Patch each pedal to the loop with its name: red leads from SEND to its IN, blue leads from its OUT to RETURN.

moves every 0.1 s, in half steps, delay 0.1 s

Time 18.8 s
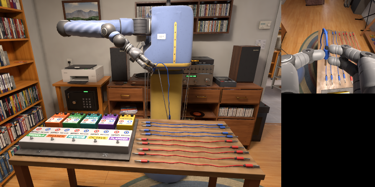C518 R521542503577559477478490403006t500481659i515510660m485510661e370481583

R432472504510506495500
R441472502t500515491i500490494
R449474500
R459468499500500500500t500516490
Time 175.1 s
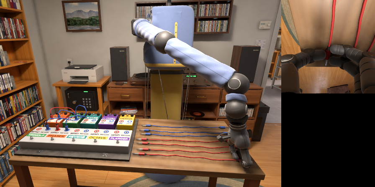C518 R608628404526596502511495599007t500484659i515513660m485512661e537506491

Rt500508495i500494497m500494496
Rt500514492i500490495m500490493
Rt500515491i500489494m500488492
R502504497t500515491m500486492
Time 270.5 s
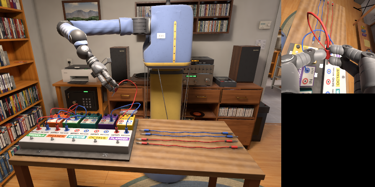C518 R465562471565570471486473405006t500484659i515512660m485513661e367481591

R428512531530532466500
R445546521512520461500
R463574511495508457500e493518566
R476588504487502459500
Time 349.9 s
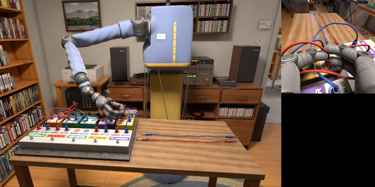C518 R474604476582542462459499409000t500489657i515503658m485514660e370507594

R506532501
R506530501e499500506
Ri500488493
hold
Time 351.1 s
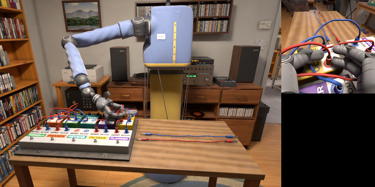C518 R474606477582543462458500409017t500479658i515519660m485519660e370507593

R470488510t500495500
R466484510
R463478508t500499500
R461474507
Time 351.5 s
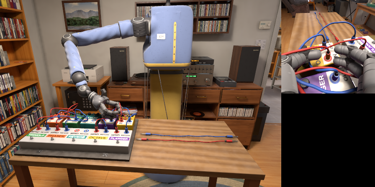C518 R467602479582542462458500409026t500474659i515522660m485523660e368505598

R463470508t500503499i500498499m500498499
R464472509t500506497i500495498m500494498
R469474509t500508495i500492496m500491496
R478484505t500505497i500494498m500493497
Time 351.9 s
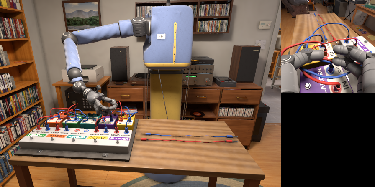C518 R459596481582542462458500409017t500480657i515519659m485520659e367501603

Rt500495503i500504502m500503502
Rt500493504
hold
hold
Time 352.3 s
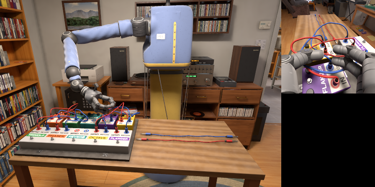C518 R457595481583542462458500409019t500478658i515520660m485520660e366499605

Rm500501500
R501496498501500503500
R502480497500500507500
R502456497501500514500
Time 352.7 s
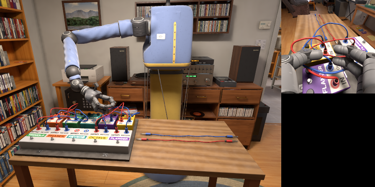C518 R457594481582543463459500409022t500477659i515521660m485521660e366499605

R502430497501500522500
R509406494504500528500e490446536
R519394493504498535500e493446524
R538404483504498540500e498456496
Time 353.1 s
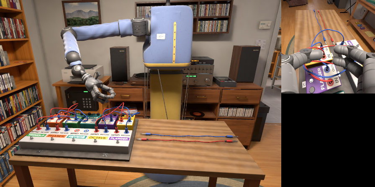C518 R458578481574556463459494409022t500477659i515521660m485521660e365492609

R565430474506496541500
R590460463508496537500
R602482459507496535500
R604494460505496534500e534480382
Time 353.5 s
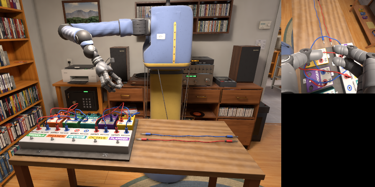C518 R472564475556576466463487408022t500477659i515521660m485521660e367486594

R599502464505496531500
R588506467506498529500
R584508469506498529500
R579518470506496529500e562474390
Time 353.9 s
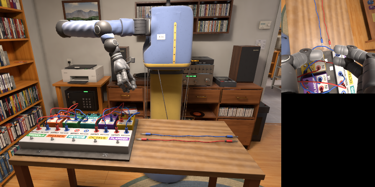C518 R491565468539587471469483407022t500477659i515521660m485522660e377482563

R570538472507496530500e571478391
R562552474508496533500
R551572482508496533500
R536590487508496533500e582496414
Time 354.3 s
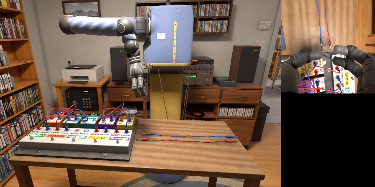C518 R505573463520595477476482405022t500477659i515521660m485522660e396478534

R523602493510496534500
R516600493509496531500e582490430
R512602496508496528500e587478433
R510602495508496528500e592484436
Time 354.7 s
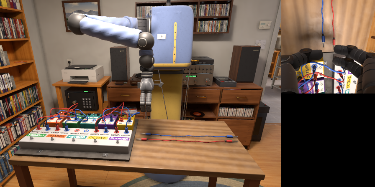C518 R509594461498599484483484403022t500477659i515521660m485522660e417479514

R509602496510496530500e591514443
R512596496510496527500e595512447
R510578495508496521500e580500460
R507556497505498515500e552500475
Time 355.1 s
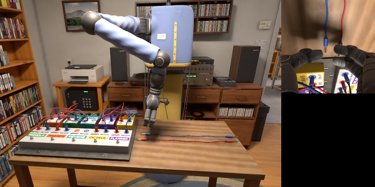C518 R510614461479597491489489401022t500477659i515521660m485522660e440479499

R504532498502498508500e518506490
hold
hold
hold
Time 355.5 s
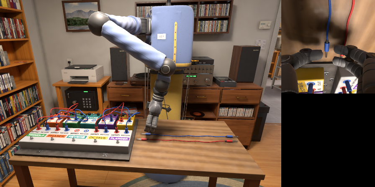C518 R510620461474596493490490401022t500477659i515521660m485522660e450481495

R502506497
R504516498502502501500
R503528499
R501534498499502502500
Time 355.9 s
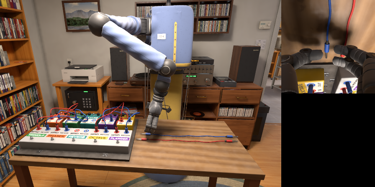C518 R511621461474596493490490401022t500477659i515521660m485522660e451482495

R501534498
R503530499
R501522498
R501514498
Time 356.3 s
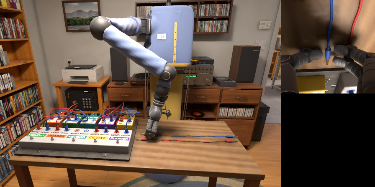C518 R511628461473596493489490401022t500477659i515521660m485522660e452486494

hold
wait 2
Rt500505500i500495500m500495500
hold
Rt500505500m500495500
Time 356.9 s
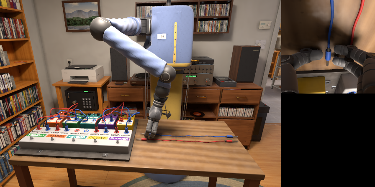C518 R511628461473596493489489401020t500478659i515521660m485521660e452487494

Rt500503500i500496501m500495500
Rt500503500i500496501m500495500
Rt500503500i500496501m500495500
Rt500504500i500495500m500495500
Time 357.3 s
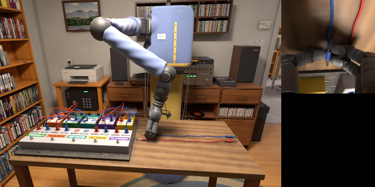C518 R511628461473596493489489401009t500483659i515516660m485514660e452487494

Rt500498500m500500499
Rt500500499i500499500m500498499
Rt500506496i500496498m500494496
Rt500512493i500493496m500490495
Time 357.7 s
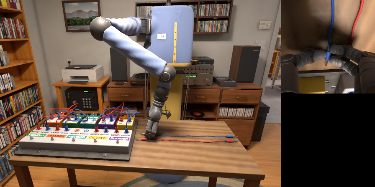C518 R511628461473596493489489401007t500483659i515513660m485513660e452487494

Rt500515491i500490494m500487493
R501498498502494501500
R501484498504484500500t500515491i500489494e480470506
R505454496504482493500i500489494m500486492
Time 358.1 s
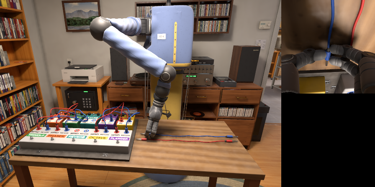C518 R511628462473596493489489401006t500484659i515512659m485513661e452487494

R511414497499492483500
R520372498492502472500e388418554
R530326497491506462500e366402575
R538310495490506454500e352410595
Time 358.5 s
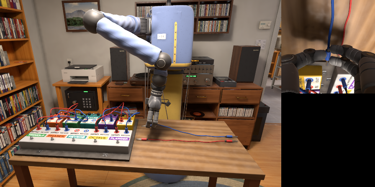C518 R513610461485598489496488401005t500485659i515512660m485513661e440475499

R547334496490506447500e353450605
R557362495491508441500e357486610
R562382493492510437500e368516610
R570402493493510435500e380542605
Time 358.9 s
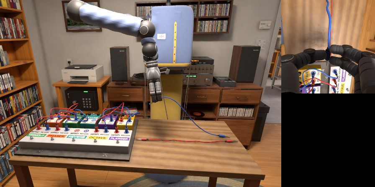C518 R524573461520596480486483403005t500485659i515512660m485513661e415462517

R576424494495510434500e399566593
R577440493498508438500e416576580
R580452492499508443500e438578561
R577460493499506451500e460570543
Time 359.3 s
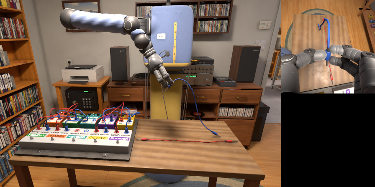C518 R540554460557578473472488405005t500485659i515512660m485513661e399472531

R565466493500504465500e476544528
R554478495502502478500e483540520
R551478496501502482500e492558514
R545480495e493592515
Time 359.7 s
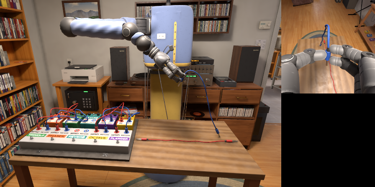C518 R554546459574561471467496406005t500485659i515512660m485513661e398483532

R540480496501502494500e505614510
R538478495t500512493i500491495m500488493e517618506
R537480497502502497500m500487493e528618503
R536480494t500514492i500490494m500486493e538620502
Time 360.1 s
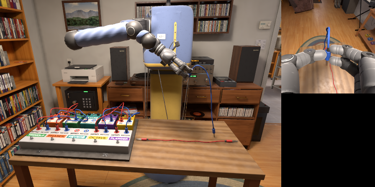C518 R562540459576558471465498406005t500485659i515512660m485513661e404504529

R536478494503502499500t500515491i500489494m500485492e558630497
R538476495e580634492
R537476497i500488493e592628490
R535476496e599612490
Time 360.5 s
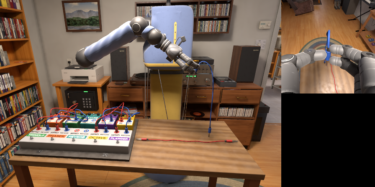C518 R569535458577557471465500407005t500485659i515512660m485514661e420532525

R532474494500502500500e608598488
R525472489e596572488
R515472483e562530486
R505470473e507482485
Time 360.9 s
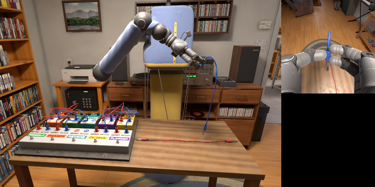C518 R575529457577557470464501407005t500485659i515512660m485514661e444552520

R495474462t500514492i500490494m500486492e462448486
R485480456t500511494i500492496m500488494e439438493
R475486452t500512493i500491495m500487493e431438503
R463494452t500513492i500490494m500486493e419438514
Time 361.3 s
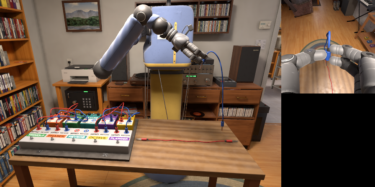C518 R573523450576557470464500407005t500485659i515512660m485514661e443544516

R452498452t500515491i500489493m500485492e406434525
R438502456t500516490i500488493m500484491e408444533
R430504458e426470537
R420504459t500512493i500491495m500487493e436486541
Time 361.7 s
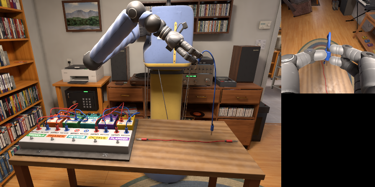C518 R563521441576557470464500407005t500485659i515512660m485513662e429531518

R411506458t500511493m500488493e436488543
R399504462
R393510473
R390530485
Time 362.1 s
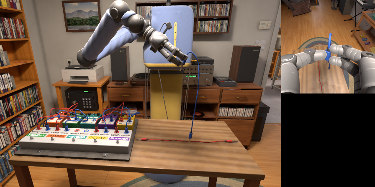C518 R543521434577557470464500407005t500485659i515512661m485513662e418527524

R394552497
R398568502
R399572504
R394562506
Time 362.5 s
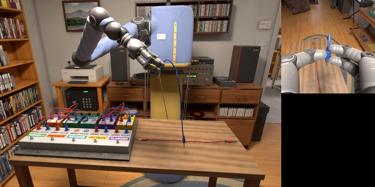C518 R520530433576557470464500407005t500485659i515512661m485513662e406530537

R383552509
R378546508e431486587
R379548506503500499500
R385556501501500498500
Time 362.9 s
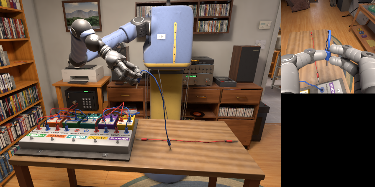C518 R495542436576557470464500407005t500485659i515512661m485513662e395531552

R389568494499500495500
R392574489496502491500
R395576488496504488500
R396578494493504484500
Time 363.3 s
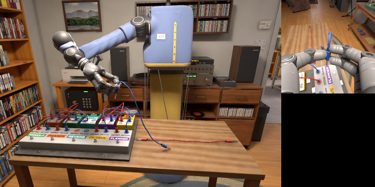C518 R470554436579553469464500407005t500485659i515512661m485513662e388531564

R395578504491504480500
R398576522492504479500
R398574541492504479500e471512587
R404572547491504480500e473508584
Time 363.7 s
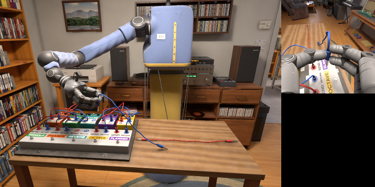C518 R448570438585540465462500408005t500485659i515512661m485513662e385536575

R415574547494504482500
R444578539497504486500t500513492i500490494m500486492
R466580529498502492500t500512493i500491495m500487493
R485576521
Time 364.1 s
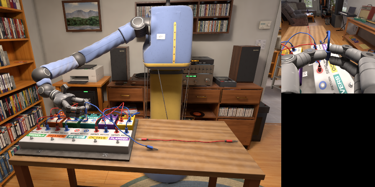C518 R430584448588527461459500409005t500485659i515512661m485513662e383539587

R493562512500500500500
R499550506m500488493
R501534503
R503518499
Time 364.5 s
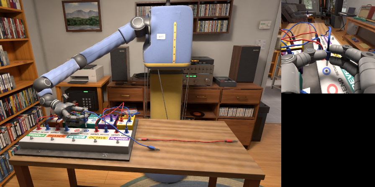C518 R427598452588525460459500409005t500485659i515512661m485513662e384543588

hold
hold
R502502497
R502504497
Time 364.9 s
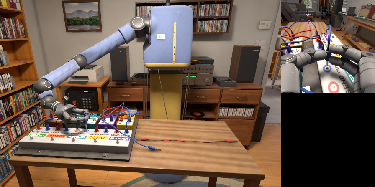C518 R427600452588526460459500409005t500485659i515512661m485514662e384543587

R501508498499500502500
R499514497498500503500
R499514497500500504500
R502512497
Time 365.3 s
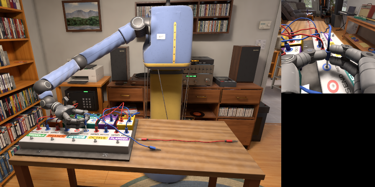C518 R427601452588527460459499409005t500485659i515512661m485514662e384543587

R504512498
R504514498
R501516498
R501520498m500487493
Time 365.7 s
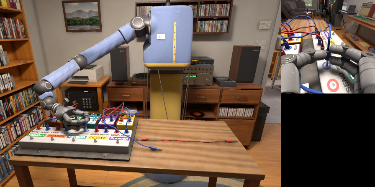C518 R427603452588528460459499409005t500485659i515512661m485513662e385544587

R501524498t500514492i500489494m500486492
R501524498t500515491i500488493m500485491
R502518497t500516490m500484491
hold
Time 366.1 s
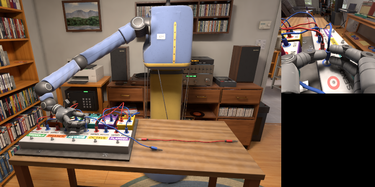C518 R427606452587530460459498409005t500485659i515512661m485513662e385544586

hold
hold
hold
R503510499
hold
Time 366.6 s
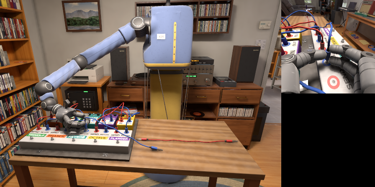C518 R427606452586531460459498409005t500485659i515512661m485513662e385544586

hold
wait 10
Rt500515491i500489494m500486492
R502506497t500508494i500496496m500493495
R502504497t500498498i500504498m500503497
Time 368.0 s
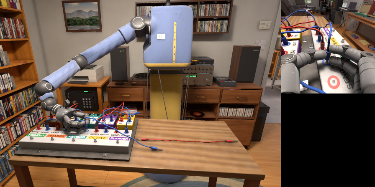C518 R427606452586531460459498409005t500485659i515511661m485513662e385544586

R504500498500500496500t500494500i500508500m500507499
R505488499508500507500t500494500i500508500m500507499
R509478496514500520500m500507501
R511478493510500518500i500502500m500504500
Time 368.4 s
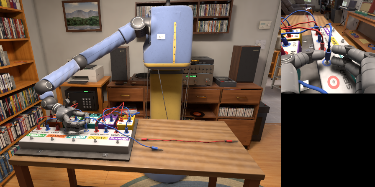C518 R427605452586532460458498409013t500481659i515517660m485517660e384543587

R511490493m500501500
R509498494m500499500
Rm500498500
hold
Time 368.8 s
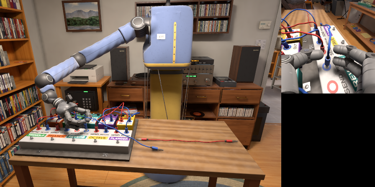C518 R429602451582543462459500409020t500478659i515520660m485521660e383540587

hold
Rt500504500i500496500m500496500
Rt500505500i500495500m500495500
Rm500495500
Rt500504500i500495500m500495500
